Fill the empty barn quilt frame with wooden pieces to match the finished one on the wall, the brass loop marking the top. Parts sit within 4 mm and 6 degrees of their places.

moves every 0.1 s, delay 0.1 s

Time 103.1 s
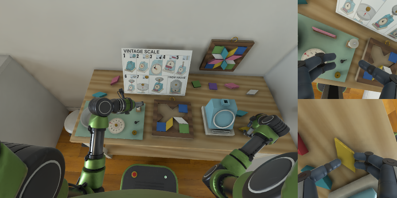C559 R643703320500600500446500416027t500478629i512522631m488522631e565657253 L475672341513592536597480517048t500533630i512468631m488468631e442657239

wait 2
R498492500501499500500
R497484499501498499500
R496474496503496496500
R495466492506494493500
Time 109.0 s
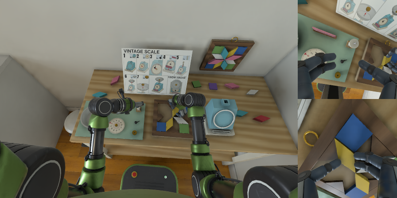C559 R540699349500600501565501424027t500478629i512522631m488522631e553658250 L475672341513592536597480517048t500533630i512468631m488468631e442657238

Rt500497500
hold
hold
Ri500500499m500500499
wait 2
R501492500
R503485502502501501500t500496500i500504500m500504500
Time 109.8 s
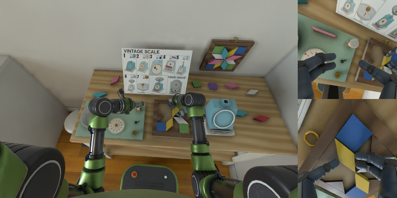C559 R540699349500600501565501424033t500474629i512524630m488524631e553658250 L475672341513592536597480517048t500533630i512468631m488468631e442657239

R509478508506502501500t500492500i500508500m500508500
R515476514510504502500t500493500i500507500m500507500
R519474523515506501500
R522473529519508501500
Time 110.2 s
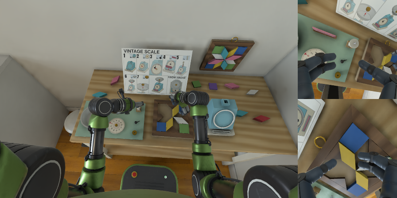C559 R543693352498600507563507422046t500468630i512531631m488531631e554658250 L475672341513592536597480517048t500533630i512468631m488468631e442657238

R527471534522509501500
R532469537522510501500
R536470543520512501500
R538471548518513501500
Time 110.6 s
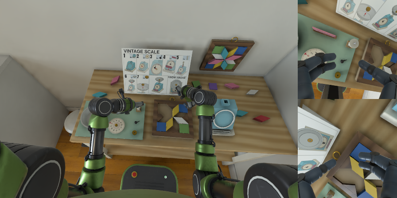C559 R551684363499596529555525420048t500467630i512532631m488532631e554658250 L475672341513592536597480517048t500533630i512468631m488468631e442657239

R540472549514514501500
R543474546511514502500
R551480540505514504500
R556490536500514506500
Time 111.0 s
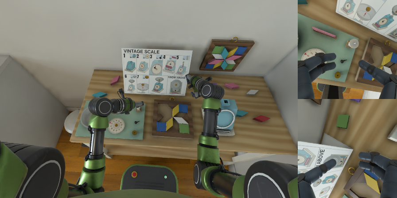C559 R564675379502591542542537417048t500467630i512532631m488532631e556657258 L475672341513592536597480517048t500533630i512468631m488468631e442657238

R551503540494514506500
R540515547488512505500
R526525551483508504500
R517531548479504504500
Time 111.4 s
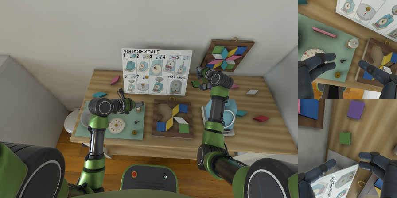C559 R579677392502593535528534410048t500467630i512532631m488532631e561654273 L475672341513592536597480517048t500533630i512468631m488468631e442657239

R513534539478503504500
R511534528478504503500
R509531518482506501500
R506526511485507499500
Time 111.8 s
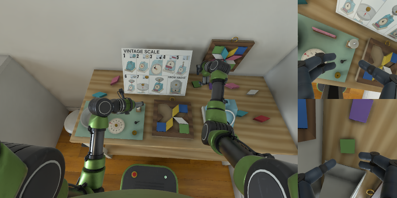C559 R584689404498599510522510403048t500467630i512532631m488532631e567640297 L475672340513592536597480517048t500533630i512468631m488468631e442657238

R504521507490507498500
R502517504493505499500
R501512502
hold
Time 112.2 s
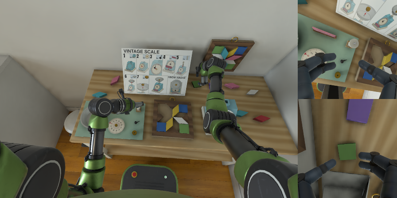C559 R586695406500600501516501401048t500467629i512532631m488532631e568635303 L475672340513592536597480517048t500533630i512468631m488468631e442657238

hold
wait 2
R499503498
R499508498
R499514497
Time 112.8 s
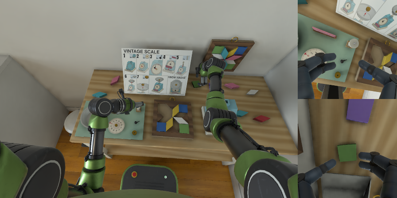C559 R586697406500600500516500401048t500467630i512532631m488532631e568634305 L475672340513592536597480517048t500533630i512468631m488468631e442657238

R499518497
R499519498
R499518498
R499514499
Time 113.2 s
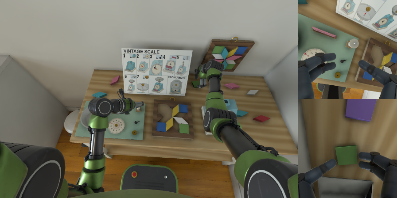C559 R585702405500600500516500401048t500467629i512532631m488532631e568634305 L475672340513592536597480517048t500533630i512468631m488468631e442657238

R499510498
R500505499
hold
hold
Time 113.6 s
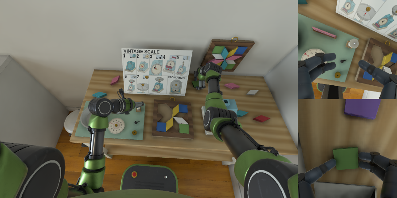C559 R585706405500600500516500401048t500467629i512532631m488532631e568634305 L475672340513592536597480517048t500533630i512468631m488468631e442657238

hold
Ri500496500m500496500
Ri500495500m500495500
Ri500495500m500495500
Rt500502500i500499500m500499500
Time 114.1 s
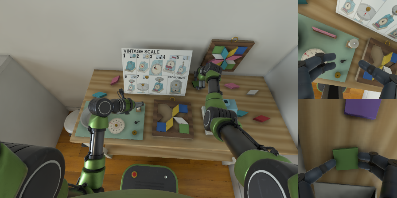C559 R585706405500600500516500401045t500467629i512529631m488529631e569633305 L475672340513592536597480517048t500533630i512468631m488468631e442657238

Rt500505498i500499499m500499499
R499499499
R499497499t500505499i500497499m500497499
R499496499
R500495499
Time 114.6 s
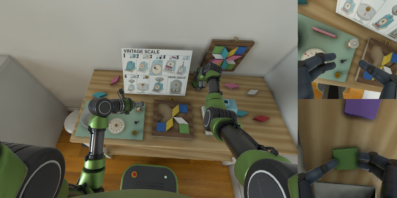C559 R585706405500600500516500401042t500470628i512529630m488529630e568634305 L475672341513592536597480517048t500533630i512468631m488468631e442657238

R500494499t500504499i500497499m500497499
R500493499t500505498i500496499m500496499
Rt500506498
Rt500507498
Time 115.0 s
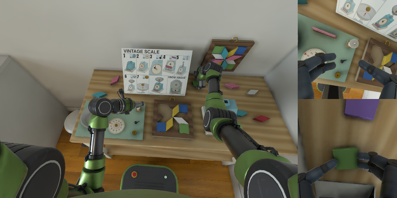C559 R585704405500600500516500401042t500470629i512528630m488528630e568634305 L475672340513592536597480517048t500533630i512468631m488468631e442657238

Ri500495499m500495499
Rt500508497
Ri500493498m500493498
hold
R500498499t500509496
R499492498501499499500
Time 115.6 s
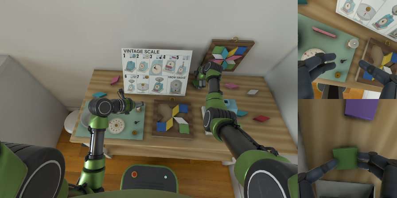C559 R585704405500600500516500401041t500470629i512529631m488529631e568634305 L475672340513592536597480517048t500533630i512468631m488468631e442657238

R499486496502498499500t500511495i500492497m500492497
R498484494505496499500
R498484490509493500500
R498481486513490499500
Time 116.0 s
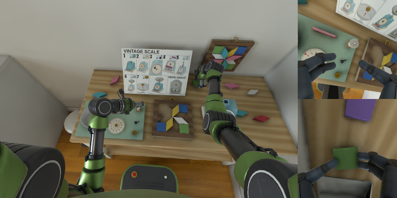C559 R585700405501600503518503402041t500470629i512529631m488529631e568636302 L475672340513592536597480517048t500533630i512468631m488468631e442657238

R497474480516487499500
R495462475518487497500
R494451469519487495500
R491444464518487493500
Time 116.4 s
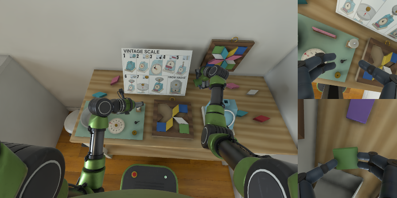C559 R584692399501598520531518407041t500470629i512529631m488529631e566645290 L475672340513592536597480517048t500533630i512468631m488468631e442657238

R488444459516486492500
R482453457514483492500
R476466456511481491500
R467481456507479491500
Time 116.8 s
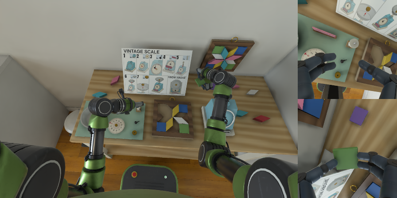C559 R580676388505593537547531417041t500470629i512529631m488529631e563653275 L475672341513592536597480517048t500533630i512468631m488468631e442657238

R459492456504478490500
R451499456501477491500
R447502456499476492500
R447502457498475493500
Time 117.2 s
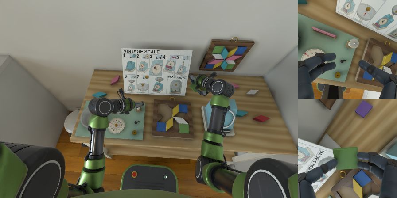C559 R568673375505590543568528432041t500470629i512529631m488529631e558657261 L475672341513592536597480517048t500533630i512468631m488468631e442657238

R448502460497475495500
R447502466495475496500
R445504473492476497500
R443509479489477496500
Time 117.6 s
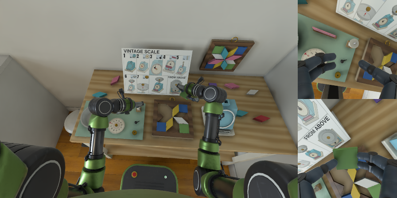C559 R551673363500591541585522452041t500470629i512529631m488529631e555658253 L475672341513592536597480517048t500533630i512468631m488468631e442657239

R444515484487478496500
R449522488485480495500
R454527492484481496500
R460532495484482496500
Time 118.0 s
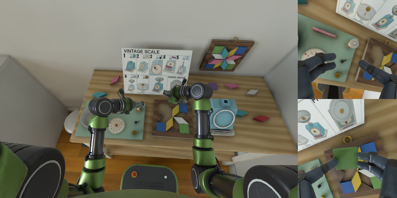C559 R534678358497596527595512471041t500470629i512529631m488529631e554658256 L475672341513592536597480517048t500533630i512468631m488468631e442657239

R465533497484483496500
R471532499485486496500
R476528500486489496500
R483524500490492497500
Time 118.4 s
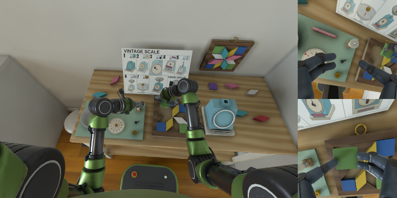C559 R523689357498599510599504486041t500470629i512529631m488529631e551656265 L475672341513592536597480517048t500533630i512468631m488468631e442657238

R490519500493495498500
R495512499
R498506499
hold
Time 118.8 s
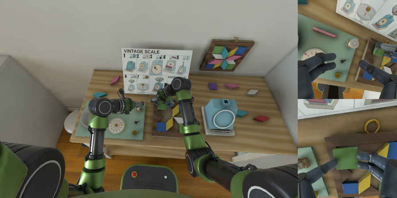C559 R520695357500600502600500492041t500470629i512529631m488529631e550655270 L475672341513592536597480517048t500533630i512468631m488468631e442657238

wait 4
R501500499
hold
hold
R502501499499500500500
R503503499
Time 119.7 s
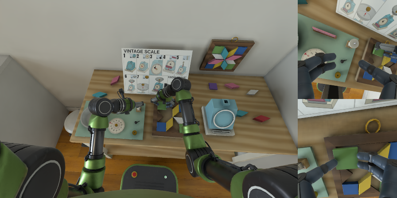C559 R520695357500600502600500492041t500470629i512529631m488529631e550654270 L475672341513592536597480517048t500533630i512468631m488468631e442657238

R503505499
R502506499499500500500
R501507499
R500507499
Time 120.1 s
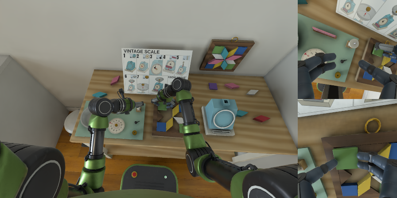C559 R521697357500600500600500492041t500470629i512529631m488529631e550654270 L475672341513592536597480517048t500533630i512468631m488468631e442657238

R500507499
R500507499
R500507499
hold
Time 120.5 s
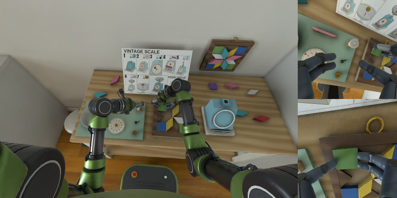C559 R521699357500600500600500492041t500470629i512529630m488529631e550654270 L475672341513592536597480517048t500533630i512468631m488468631e442657238

R500504499
hold
hold
R500500499
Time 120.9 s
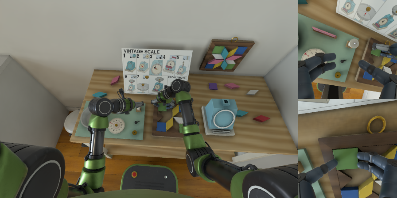C559 R521700357500600500600500492042t500470628i512529631m488529631e550654270 L475672341513592536597480517048t500533630i512468631m488468631e442657238

R500499499t500508497i500493498m500493498
Rt500503499i500498499m500498499
Rt500499500i500501500m500501500
Rt500498501i500502500m500502500
Rt500497501
Rt500498501i500502500m500502500
hold
R501499500
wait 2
R500499499
R500498499
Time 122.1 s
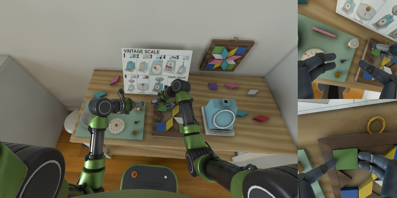C559 R521700357500600500600500492046t500468629i512531631m488531631e550654270 L475672341513592536597480517048t500533630i512468631m488468631e442657238

R501492498
R502486498502501500500i500501500m500501500
R506483496506503501500
R511483493510505502500t500504500i500496500m500496500
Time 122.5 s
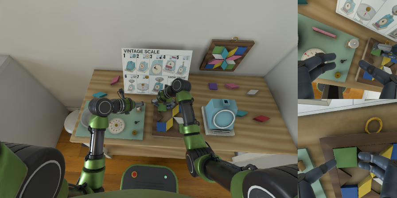C559 R521697357500600502600501491047t500468629i512532631m488532631e550655269 L475672341513592536597480517048t500533630i512468631m488468631e442657238

R516485490514507504500t500505500i500495500m500495500
R520485488517510505500t500505500i500495500m500495500
R523484486518512505500t500501500i500498500m500498500
R526483485518514506500t500503499i500498499m500498499
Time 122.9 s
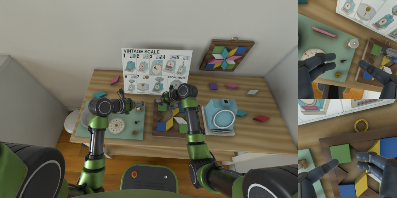C559 R526693355496599516598506484038t500473629i512527631m488527631e552657261 L475672341513592536597480517048t500533630i512468631m488468631e442657238

R529481484516517506500t500502500i500498500m500498500
R532480483513519506500t500504499i500497499m500497499
R534478482509521506500t500507497i500495498m500495498
R536477481506523506500t500501500i500499500m500499500
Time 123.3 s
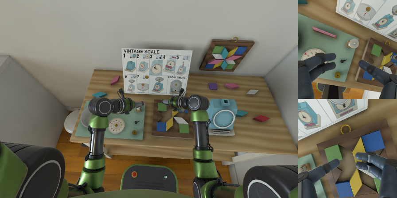C559 R535687350495594533593516468032t500475629i512525630m488525630e554659244 L475672341513592536597480517048t500533630i512468631m488468631e442657239

R537477481502524505500t500498501
R538477481500524504500t500496502
R539477481499523504500i500501501m500501501
R538478481499522503500
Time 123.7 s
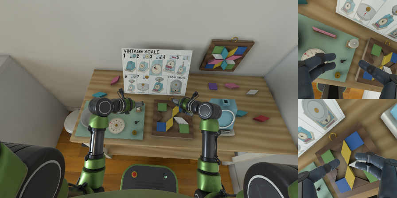C559 R546680345498593536581523446032t500475629i512524630m488524630e553658234 L475672341513592536597480517048t500533630i512468631m488468631e442658239

R535479482500520503500
R531482484502517503500
R525486486503513502500
R520490489503509502500
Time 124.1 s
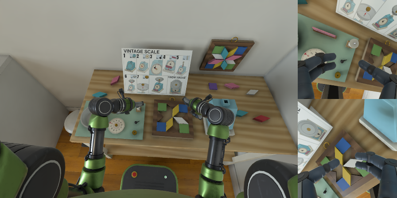C559 R557674339502593537567526431033t500475629i512525631m488525631e550657229 L475672341513592536597480517048t500533630i512468631m488468631e442657239

R513494493
hold
hold
hold
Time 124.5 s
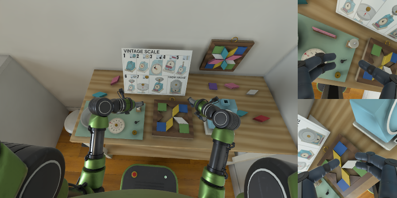C559 R561672338503592539563528428033t500475629i512525631m488525631e548657226 L475672341513592536597480517048t500533630i512468631m488468631e442658239

hold
B499498502
B495492508
B489483517
B484473527
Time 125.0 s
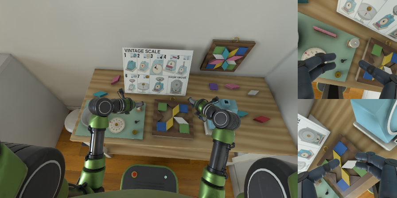C559 R562672337503592538563528428033t500475629i512525631m488525631e549657225 L476672340513592536596480517048t500533630i512468631m488468631e442657239

B479464535
B475457542
B471451549
B469445554
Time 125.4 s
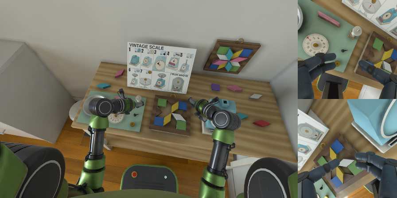C559 R562672337503592539563528428033t500475629i512525631m488525631e546657226 L476672341513592536597480517048t500533630i512468631m488468631e440657241

B467441558
B466439560
B465439561
B466439560
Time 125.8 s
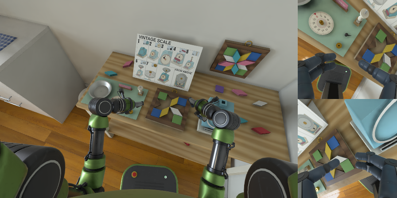C559 R562672338503592539563528428033t500475629i512525631m488525631e546657227 L475672341513592536596480517048t500533630i512468631m488468631e440658243

B467442557
B469446553
B472451548
B476457543
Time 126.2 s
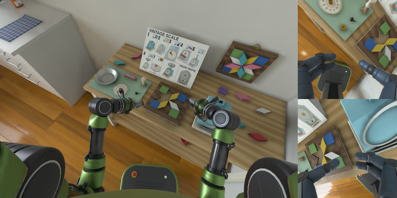C559 R561672338503592539563529428033t500475629i512525631m488525631e545657228 L475672341513592536597480517048t500533630i512468631m488468631e439658242

B480465535
B484475526
B489484517
B495493508
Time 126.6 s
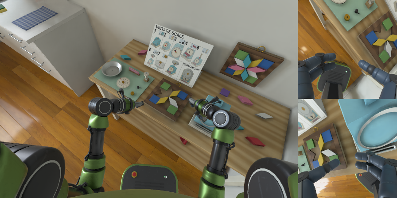C559 R561672338503592539563529428033t500475629i512525631m488525631e546657227 L474672341513592536597480517048t500533630i512468631m488468631e440658241

hold
hold
hold
hold
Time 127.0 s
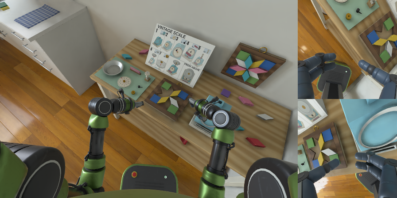C559 R562672337503592539563528428033t500475629i512525631m488525631e549657226 L475672341513592536596480517048t500533630i512468631m488468631e442657238

hold
hold
hold
hold
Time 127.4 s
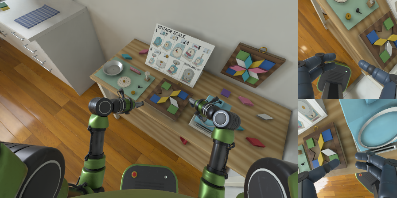C559 R561672338503592539563528428033t500475629i512525631m488525631e548657226 L475672341513592536597480517048t500533630i512468631m488468631e442658239

R506495498500501500500
R513491497499503501500
R524486495498506501500
R534483493497508501500
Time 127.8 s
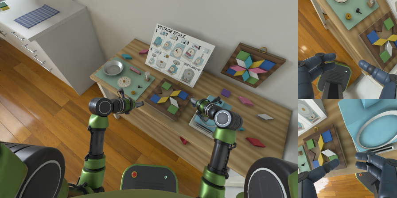C559 R564671337503592538562528426033t500475629i512525631m488525631e548657226 L475672341513592536597480517048t500533630i512468631m488468631e442657239

R545482491498512500500
R555482489498515499500
R562485487500518498500
R566488486501519497500
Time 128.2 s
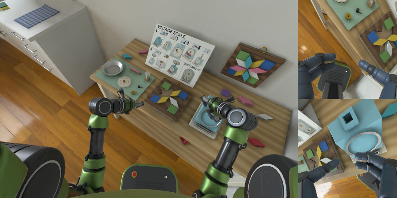C559 R578665334507593535552527419033t500475629i512525631m488525631e548658231 L475672341513592536597480517048t500533630i512468631m488468631e442657239

R568491486501520497500
R568494486500521498500
R568502485500521500500
R566512485500521502500
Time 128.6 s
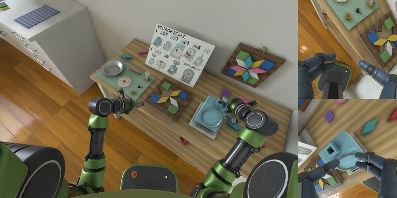C559 R599663330516593534534527410033t500475629i512525631m488525631e548658237 L475672341513592536597480517048t500533630i512468631m488468631e442658239

R561526486497519504500
R556536489495518507500
R547543494491516510500
R539545499489515512500
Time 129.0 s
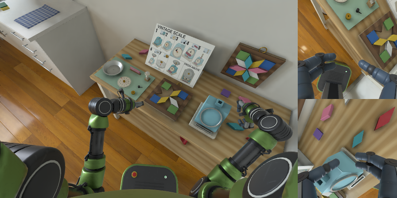C559 R618671326517595527513525404033t500475629i512525631m488525631e551658242 L475672341513592536597480517048t500533630i512468631m488468631e442658239

R530543500486513512500
R523540500485511512500
R516535498486509510500
R511530496487507508500
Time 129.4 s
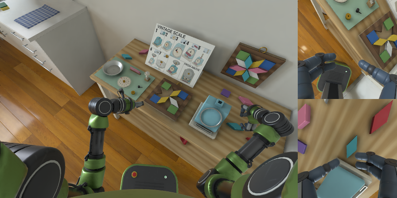C559 R627685326507599512497512401033t500475629i512525631m488525631e559658248 L475672341513592536597480517048t500533630i512468631m488468631e442657239

R507524496490505505500
R504519497493503503500
R501512498496501502500
hold
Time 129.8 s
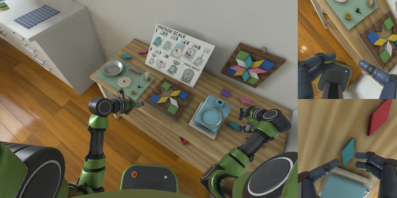C559 R630693325501600501491501400033t500475629i512525631m488525631e564658252 L475672341513592536597480517048t500533630i512468631m488468631e442657239

hold
hold
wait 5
R499506499
R499512498
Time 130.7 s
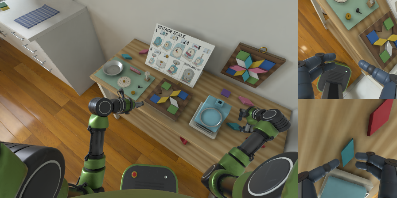C559 R630694325500600500491500400033t500475629i512525631m488525631e564657253 L475672341513592536597480517048t500533630i512468631m488468631e442657239

R499519498
R500522498
R500521499
R500516499
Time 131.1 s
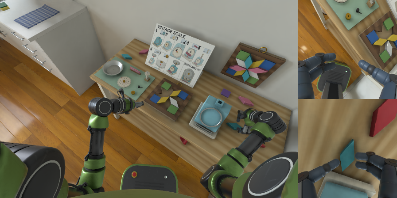C559 R630699324500600500491500400033t500475629i512525631m488525631e563658252 L475672341513592536597480517048t500533630i512468631m488468631e442657239

R499510499
hold
hold
hold
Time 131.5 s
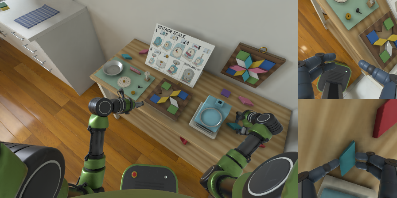C559 R630703324500600500491500400033t500475629i512525631m488525631e563658252 L475672341513592536597480517048t500533630i512468631m488468631e442657239

Rt500504500i500496500m500496500
Rt500505500i500495500m500495500
Ri500495500m500495500
Rt500501499i500499499m500499499
Rt500502498i500498498m500498498
